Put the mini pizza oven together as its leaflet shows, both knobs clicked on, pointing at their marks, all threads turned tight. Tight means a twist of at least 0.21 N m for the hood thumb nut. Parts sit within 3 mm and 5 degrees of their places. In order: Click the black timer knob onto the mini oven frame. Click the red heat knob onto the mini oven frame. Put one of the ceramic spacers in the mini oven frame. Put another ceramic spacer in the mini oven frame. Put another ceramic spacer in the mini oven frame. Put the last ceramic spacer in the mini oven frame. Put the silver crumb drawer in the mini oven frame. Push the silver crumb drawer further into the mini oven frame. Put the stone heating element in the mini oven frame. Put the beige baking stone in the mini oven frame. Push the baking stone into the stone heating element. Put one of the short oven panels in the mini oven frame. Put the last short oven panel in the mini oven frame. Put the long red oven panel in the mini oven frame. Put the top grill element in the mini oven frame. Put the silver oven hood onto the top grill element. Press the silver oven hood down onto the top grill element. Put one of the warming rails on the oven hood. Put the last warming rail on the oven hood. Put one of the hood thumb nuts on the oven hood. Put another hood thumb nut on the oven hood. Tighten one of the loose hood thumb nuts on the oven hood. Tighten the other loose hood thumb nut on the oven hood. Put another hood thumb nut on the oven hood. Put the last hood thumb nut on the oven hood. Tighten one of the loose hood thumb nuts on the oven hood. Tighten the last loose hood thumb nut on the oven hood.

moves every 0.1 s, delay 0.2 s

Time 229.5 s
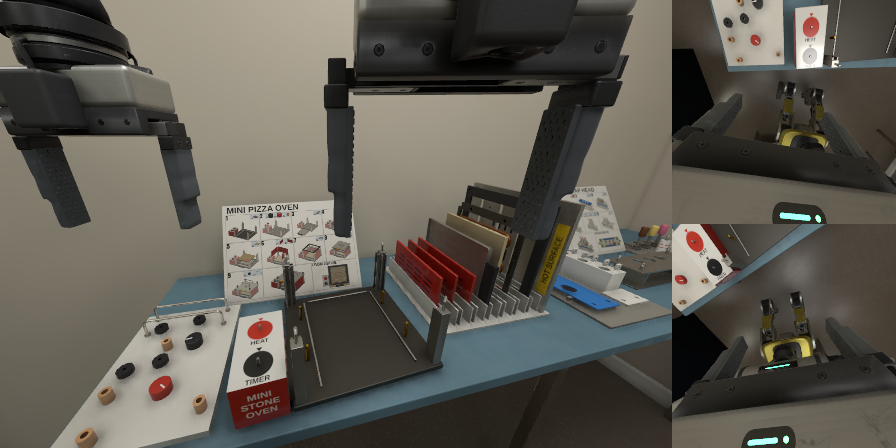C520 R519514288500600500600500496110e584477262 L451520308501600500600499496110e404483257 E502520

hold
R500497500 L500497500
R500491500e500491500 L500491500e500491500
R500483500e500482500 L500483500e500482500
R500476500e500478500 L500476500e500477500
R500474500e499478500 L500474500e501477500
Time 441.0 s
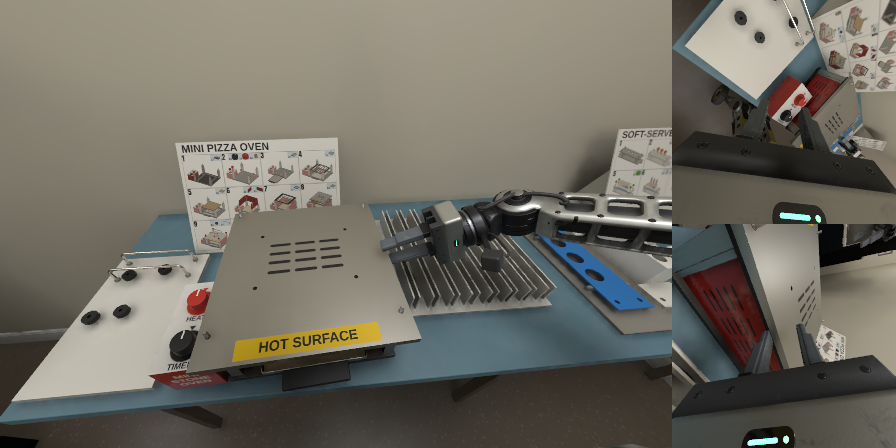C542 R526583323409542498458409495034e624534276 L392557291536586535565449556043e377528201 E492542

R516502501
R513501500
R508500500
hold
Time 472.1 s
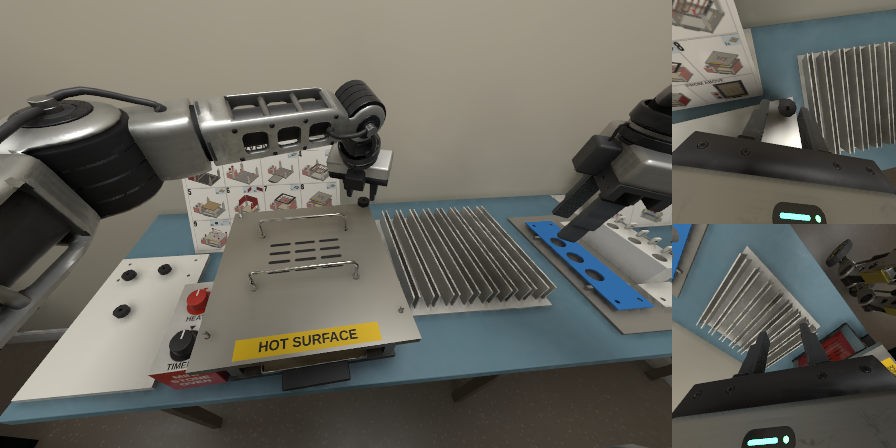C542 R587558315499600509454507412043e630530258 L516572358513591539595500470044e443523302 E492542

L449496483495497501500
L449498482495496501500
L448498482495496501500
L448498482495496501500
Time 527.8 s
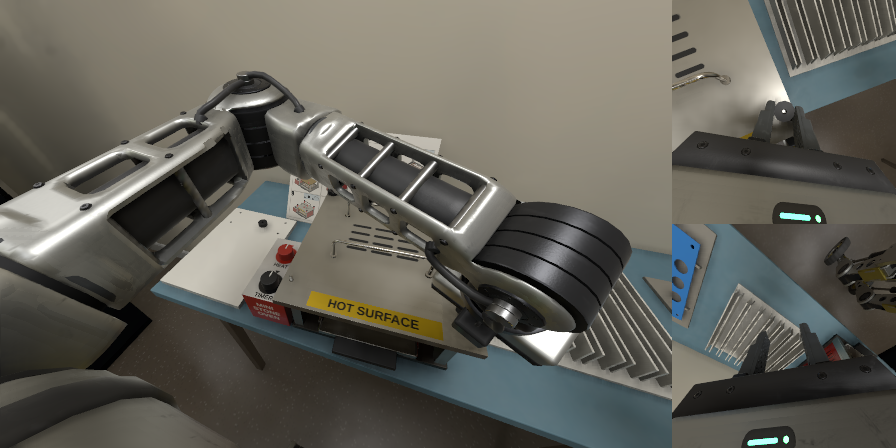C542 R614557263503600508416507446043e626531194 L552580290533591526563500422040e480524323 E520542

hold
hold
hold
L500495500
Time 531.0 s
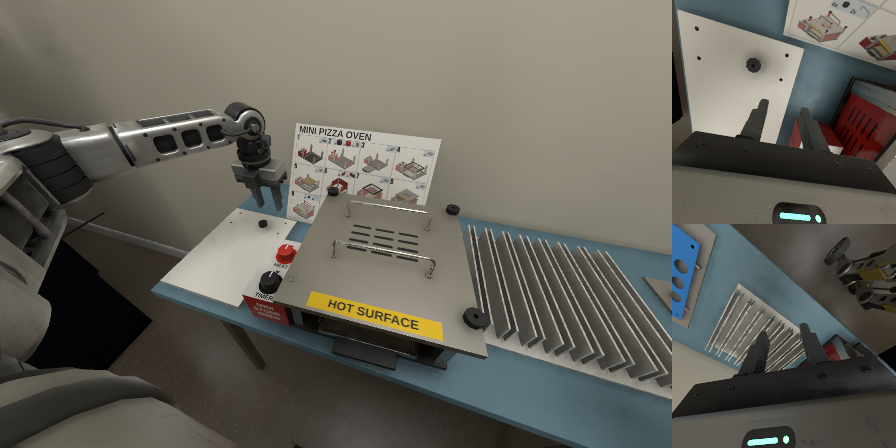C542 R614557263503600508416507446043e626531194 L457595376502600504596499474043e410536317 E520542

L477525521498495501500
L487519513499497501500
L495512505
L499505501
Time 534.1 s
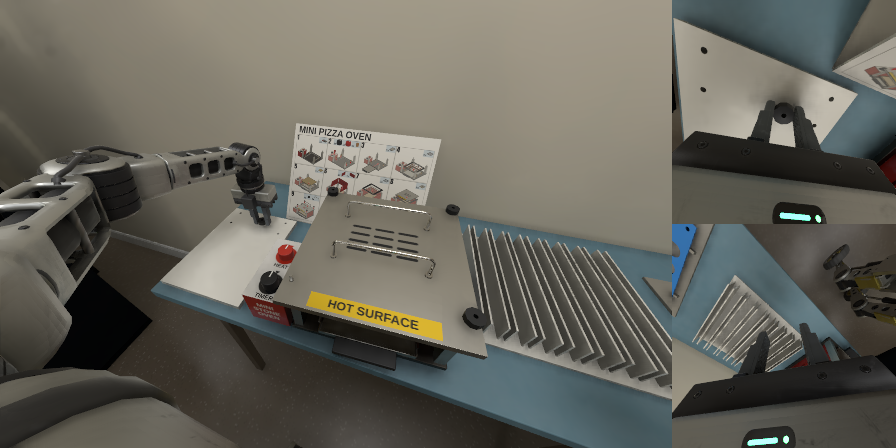C542 R608559266501600508430506428043e627529197 L447615385500600500599500483027e418544321 E520542

R458508516498452500500 L512473476500470500500
R457509516498451500500e502485537 L516478468500460500500
R457509517498450500500 L518481463499454499500
R457509517499449499500 L519482462499452499500
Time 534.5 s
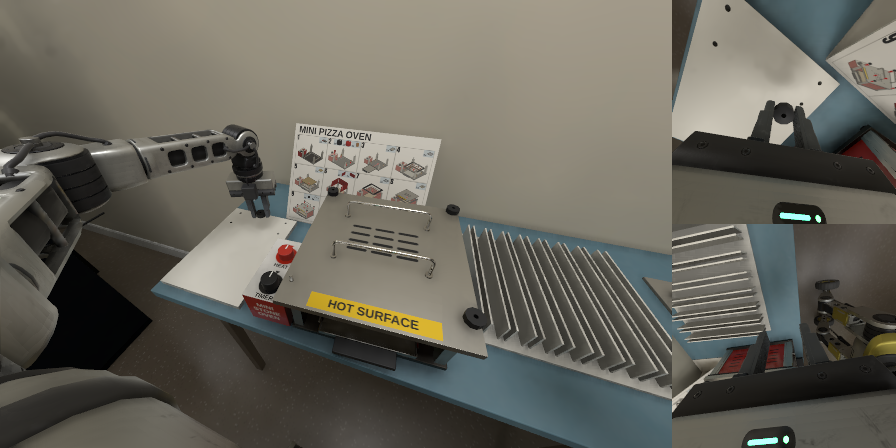C542 R588563274498600504504504400043e629524211 L453603373499600501595500532027e410538317 E520542

R457509517500449499500 L520482461499451499500
R458509518500450499500 L520481461500451499500e489491492
R458509518500450499500e485492551 L520481461500451500500
R459510517500451499500e482494549 L520482461499451500500
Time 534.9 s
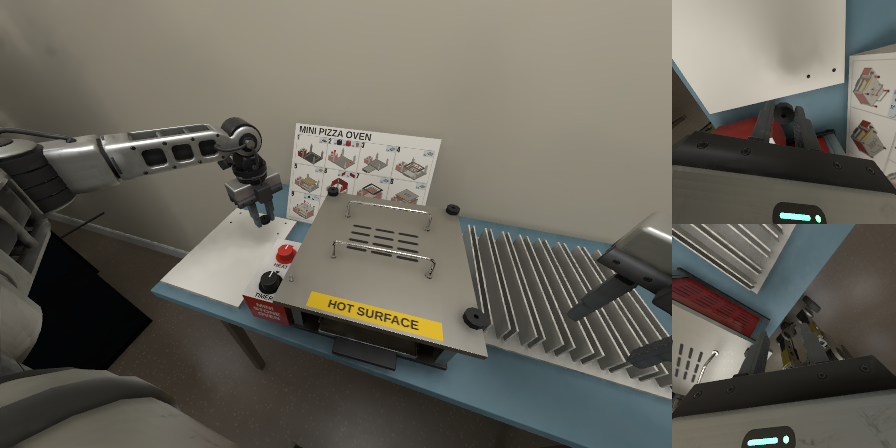C542 R572566281498600501565502424043e626519232 L460595359500600501558499582027e404535313 E520542

R461510516500453499500e480498546 L519482461499451499500
R467511514500460499500e481502539 L520482461499451499500
R475513510501470499500e483503529 L520482461499451499500
R486512506501483500500e490504516 L520482461499451500500
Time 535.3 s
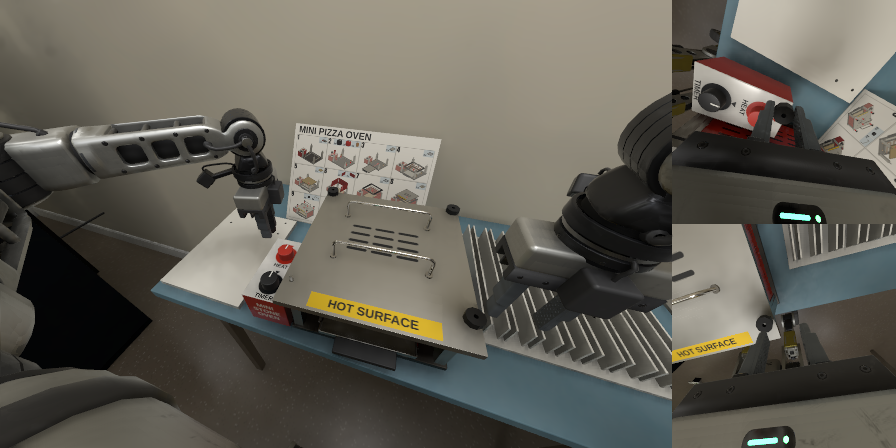C542 R555571288500600499598500483043e618518253 L468587342500600500489500599027e402533311 E520542

R495508502500493500500e497504506 L520481461500451500500
R499504500 L520481461500452500500
L519482462499452499500
L519483463499453499500
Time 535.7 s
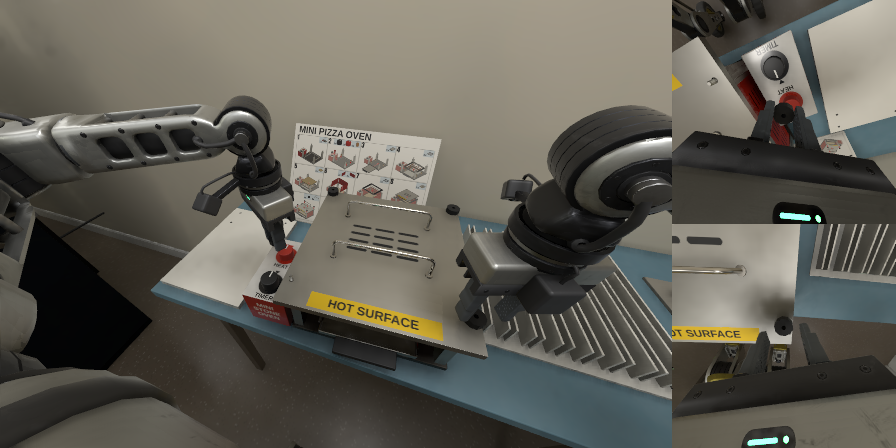C542 R551575289500600500600500499043e615519257 L476579325500600501426499567027e405530313 E520542

L518486465499456500500e516486511
L514494473499465500500e515489509
L509503483499477500500
L504507492499488500500
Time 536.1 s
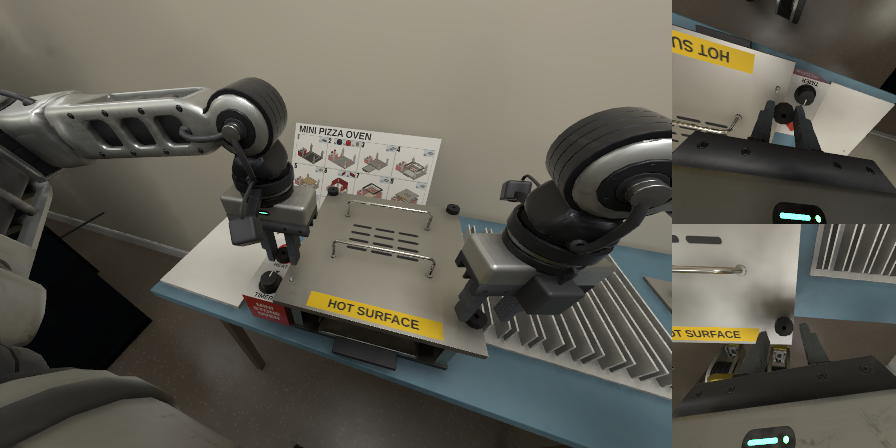C542 R551574289500600500600500499043e615519257 L483574311500600500401500512027e411525318 E520542

L501508497
hold
hold
hold
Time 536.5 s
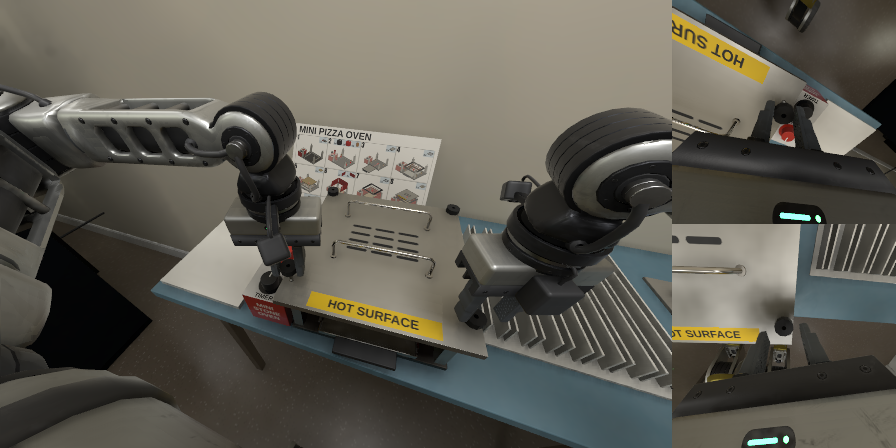C542 R551575289500600500600500499043e616520257 L484577308500600499400500501027e413526319 E520542

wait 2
R501502501 L500502500
R501503501 L500503500501500499500
R501504501 L500504500
R500505500 L500505500500500500500
R500506500 L500505500
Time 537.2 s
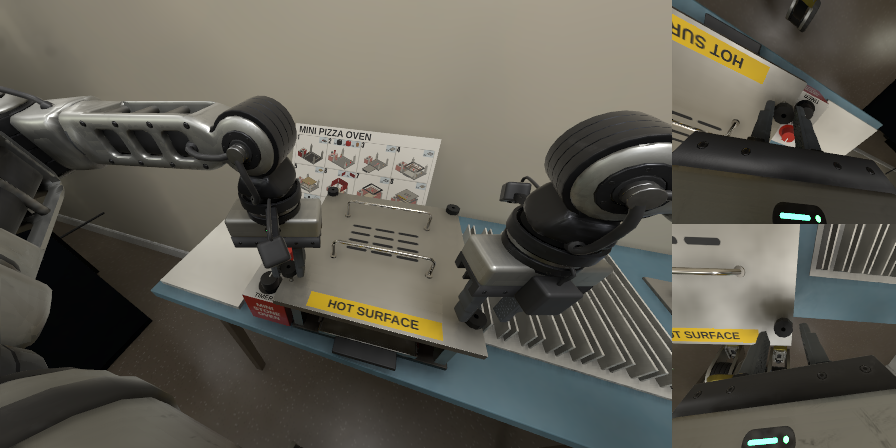C542 R551576290500600500600500499043e616520257 L484577308501600500400501501027e412527318 E520542

R500506500 L500505500
R500505500 L500505500
R500505500 L500505500
R500505500 L500504500
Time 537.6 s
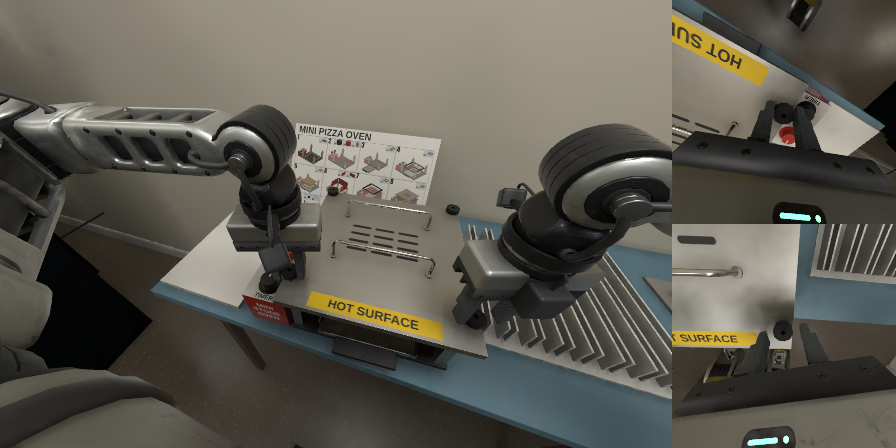C542 R552578290500600500600500499043e616521257 L484579308500600500400500501027e412528319 E520542

R500505500 L500504500
R500505500
R500504500
hold
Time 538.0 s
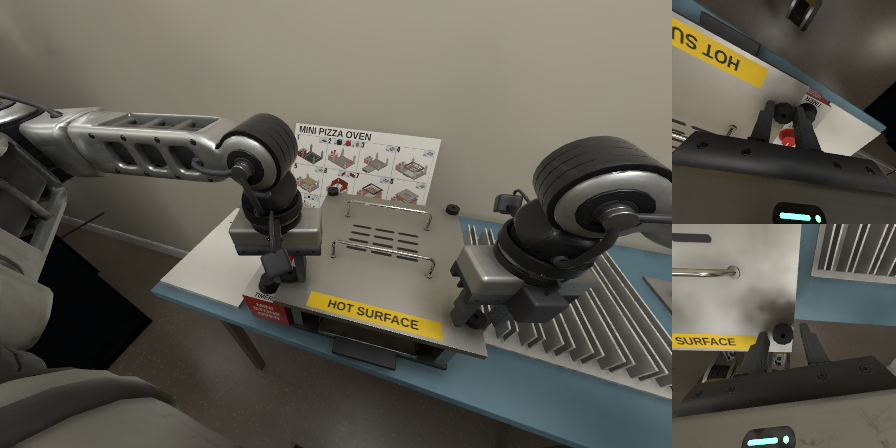C542 R552580290500600500600500499043e616523258 L484581308500600500400500501027e412528319 E520542

hold
hold
R500500501501500500460
R500500501501500500460
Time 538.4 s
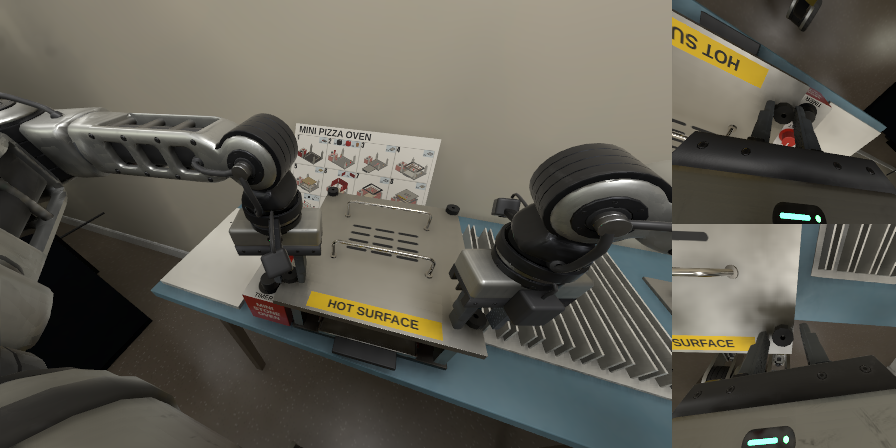C542 R552581290500600500600500499039e616523258 L484581308500600500400500502027e412528319 E520542

R501500500500500500473
hold
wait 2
R501500500500524500500 L500502500500523500500
R501500500500548500500 L500502500500546500500
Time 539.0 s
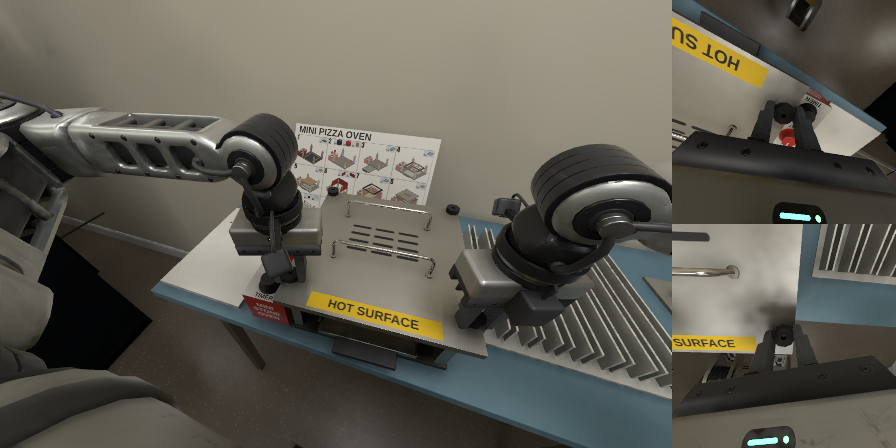C542 R551581290500600500600500498026e616523257 L484581308500600500400500502027e412528319 E520542

R501500501500557500500e499496500 L500502500500555500500
R501500501500558500500 L500502500500555500500
R502500500500558500500e499493499 L500502500501556500500e500500499
R502500500500558500500 L500502500501556500500
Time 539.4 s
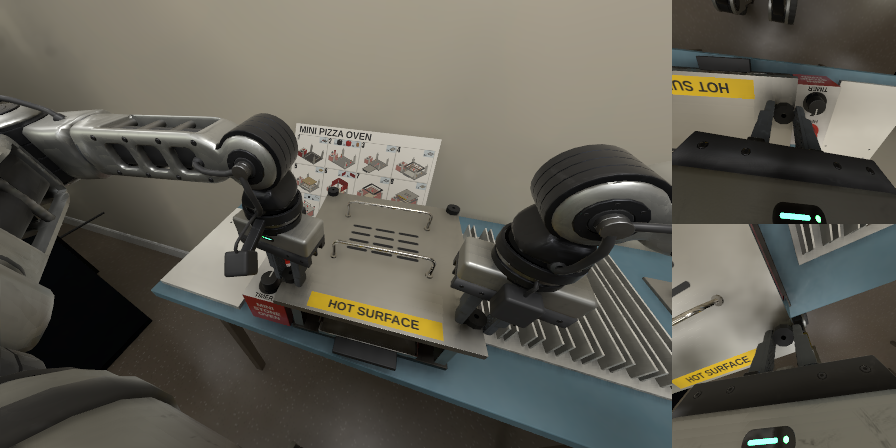C542 R551581290500600500578500438025e616522258 L484581308500600500420500560027e412530319 E520542

R503500500500559500500 L501502500500556501500
R503500499500559500500 L501502500500556501500
R503500499500558500500e500494498 L501502500500556501500
R503500498500558500500 L501502499501556500500
